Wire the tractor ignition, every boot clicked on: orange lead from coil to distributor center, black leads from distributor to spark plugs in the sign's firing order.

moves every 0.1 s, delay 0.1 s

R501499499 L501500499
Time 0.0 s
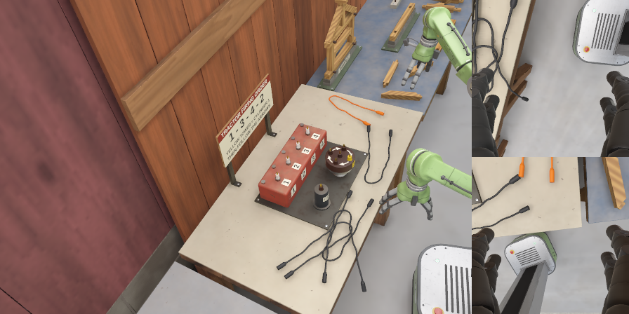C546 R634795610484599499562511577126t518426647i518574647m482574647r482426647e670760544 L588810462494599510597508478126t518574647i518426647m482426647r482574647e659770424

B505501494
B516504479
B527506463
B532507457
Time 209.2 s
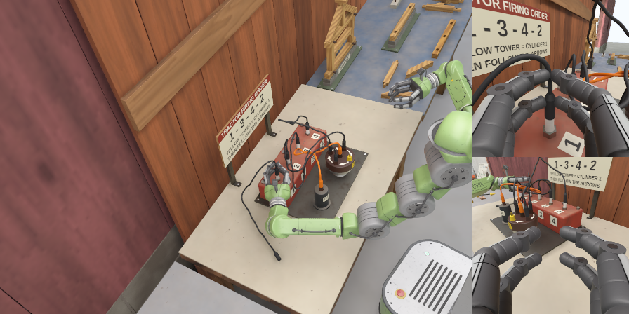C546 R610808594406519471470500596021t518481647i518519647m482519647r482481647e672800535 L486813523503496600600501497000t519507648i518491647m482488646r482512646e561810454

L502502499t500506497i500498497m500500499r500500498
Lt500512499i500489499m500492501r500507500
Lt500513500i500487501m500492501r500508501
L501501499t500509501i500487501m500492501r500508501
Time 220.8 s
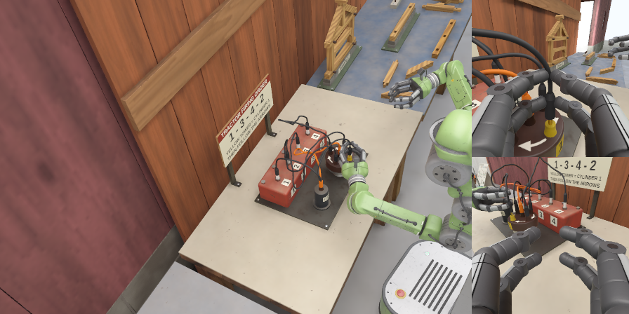C546 R610808594406519471470500596021t518481647i518519647m482519647r482481647e672800535 L557814539503496600600502497001t518507648i518490648m482489645r482512645e623818441

L501508500
L500509500
L500510500499500499500
L500509500
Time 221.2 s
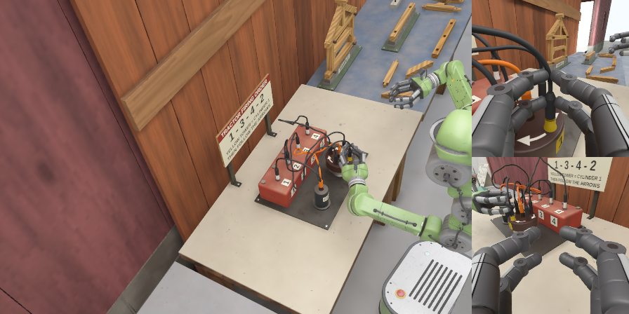C546 R611808594406519471470500596021t518481647i518519647m482519647r482481647e672800535 L557817539503496600600502497001t518507648i518490648m482489645r482512645e623818441

L500509500499500500500
L500507501
L500504501
L500502501
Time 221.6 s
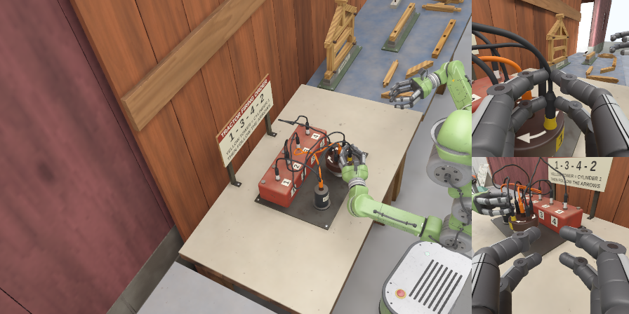C546 R611808594406519471470500596021t518481647i518519647m482519647r482481647e672800535 L557817539503496600600502497001t518507648i518490648m482489645r482512645e623818441

L500499501
L500498500
hold
hold
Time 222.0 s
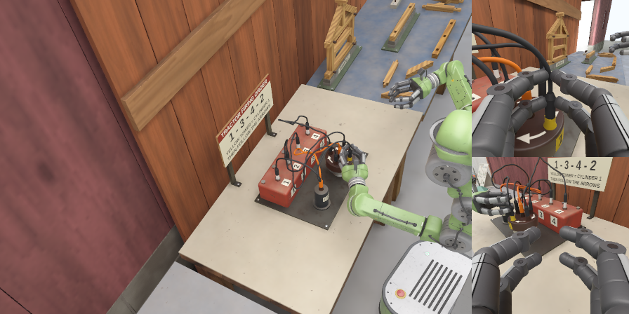C546 R610808594406519471470500596021t518481647i518519647m482519647r482481647e672800535 L557817539503497600600501497001t518507648i518490648m482489645r482512646e623818441

hold
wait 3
L500501500t500472482i500539473m500533480r500466479
L500503500t500487491i500522486m500519491r500480490
Lt500505498i500500497m500500499r500499499
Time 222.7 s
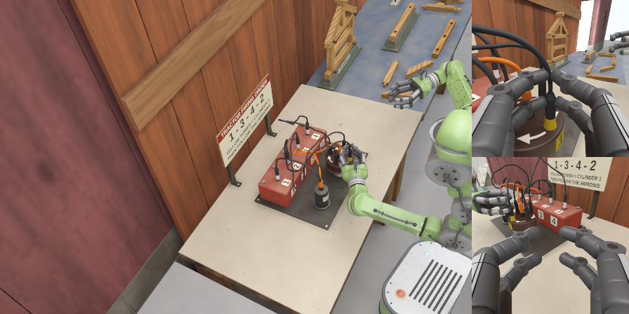C546 R610808594406519471470500596021t518481647i518519647m482519647r482481647e672800535 L557817539503497600600501497001t518507648i518490648m482489645r482512646e623818441

Lt500511499i500491499m500493501r500506501
Lt500512500i500490500m500492501r500506501
L501502499i500490501m500492502r500506501
L501499497t500502500i500496500m500497501r500503500
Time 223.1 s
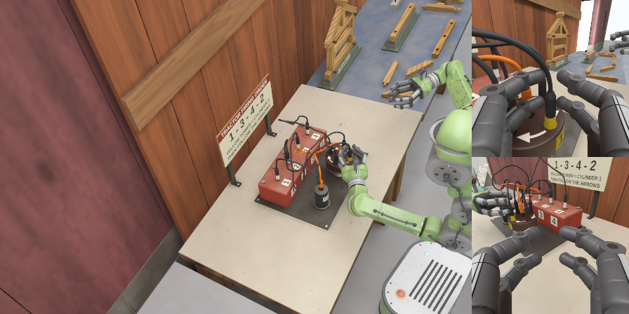C546 R610808594406519471470500596021t518481647i518519647m482519647r482481647e672800535 L557817540503497600600501497017t518517646i518484646m482484646r482517646e623818441

L501497495i500499500r500501500
L500495491i500501500m500501500r500499500
L500495486
L501497480499500499500i500501500
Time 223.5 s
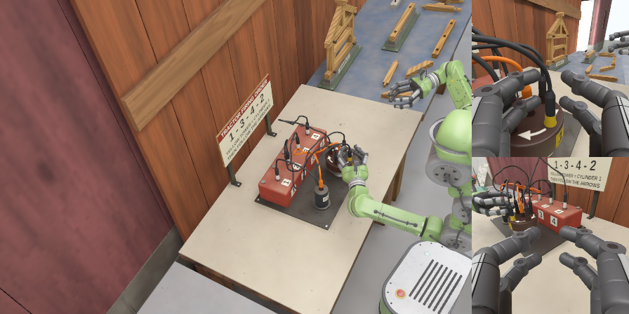C546 R610808594406519471470500596021t518481647i518519647m482519647r482481647e672800535 L557816538503497600600501497023t518519646i518480647m482481647r482519647e624818441

L501499474498500499500
L498500467497500499500
L494501461497499499500
L491502458497497499500
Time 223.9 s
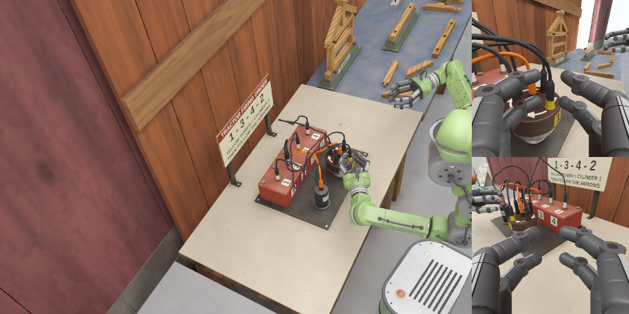C546 R610808594406519471470500596021t518481647i518519647m482519647r482481647e672800535 L557816526503500600600500497022t518519646i518481647m482481647r482519647e629816444

L489502458497496500500
L489503462498497500500
L491503467499497500500
L492502473499497500500
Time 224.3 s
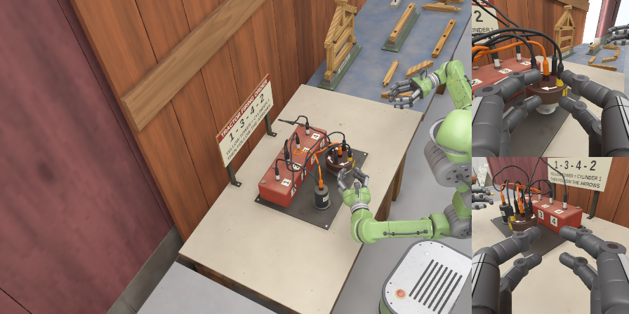C546 R610808594406519471470500596021t518481647i518519647m482519647r482481647e672800535 L552817509498504600600500502022t518519646i518481647m482481647r482519647e630816451

L494501479499498500500
L497501488
hold
L500500499
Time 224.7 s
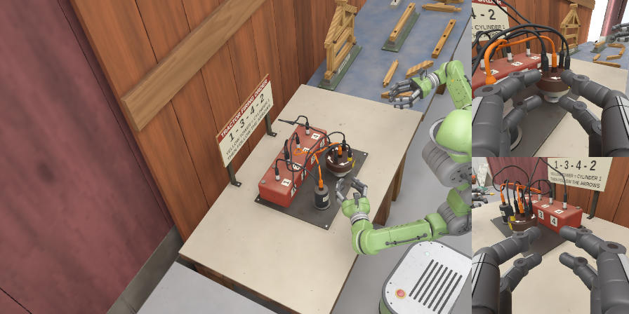C546 R610808594406519471470500596021t518481647i518519647m482519647r482481647e672800535 L549818500494505600600500506022t518519646i518481647m482481647r482519647e627816454

hold
L499499498t500503500i500497500m500497500r500504500
L496499489498498500500t500509500i500491500m500491500r500509500
L492498478497496500500r500509500
L489497469496494499500
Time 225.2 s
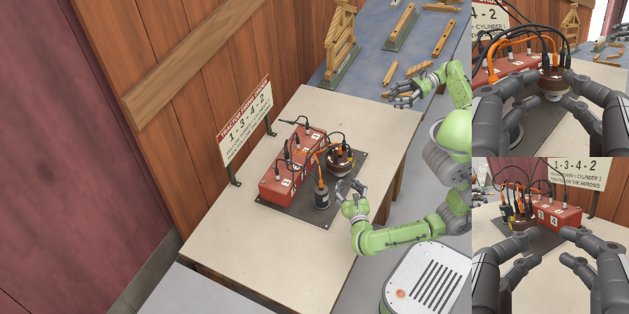C546 R610808594406519471470500596021t518481647i518519647m482519647r482481647e672800535 L548818498493506600600500507028t518522646i518478647m482479647r482522647e626816455

L487497464495493499500
L486497464495493499500
L487498467496493499500
L490498472496495500500
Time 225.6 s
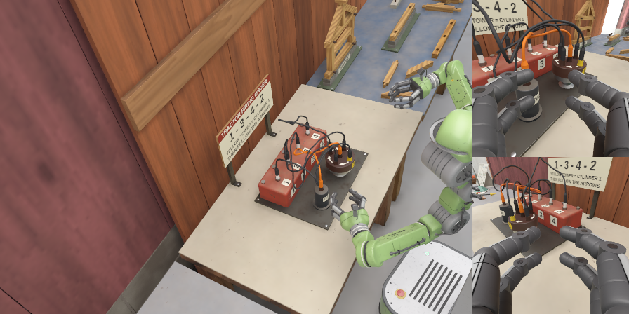C546 R610808594406519471470500596021t518481647i518519647m482519647r482481647e672800535 L541817484484513598599499517040t518528646i518472647m482472647r482528647e620817456

L492498479497496500500
L496499488
hold
hold
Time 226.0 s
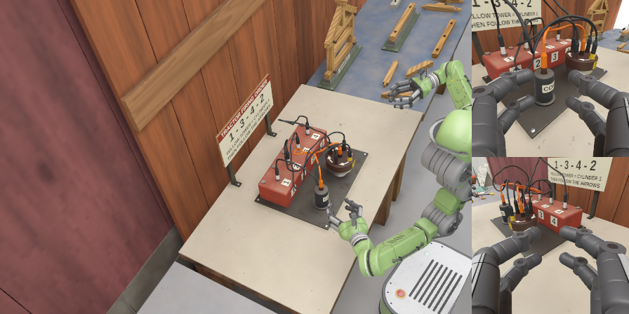C546 R610808594406519471470500596021t518481647i518519647m482519647r482481647e672800535 L537817475477517596597500523040t518528646i518472647m482472647r482528647e615817455

hold
hold
hold
L500500499
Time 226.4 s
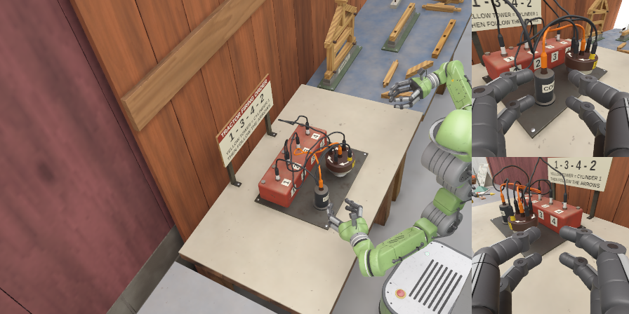C546 R610808594406519471470500596021t518481647i518519647m482519647r482481647e672800535 L537817475477517596597500523040t518528646i518472647m482472647r482528647e615817455

hold
hold
hold
hold
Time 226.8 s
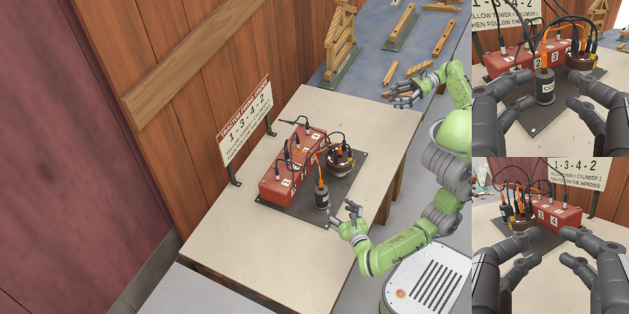C546 R610808594406519471470500596021t518481647i518519647m482519647r482481647e672800535 L537817475478517596597500523040t518528646i518472647m482472647r482528647e615817455

done
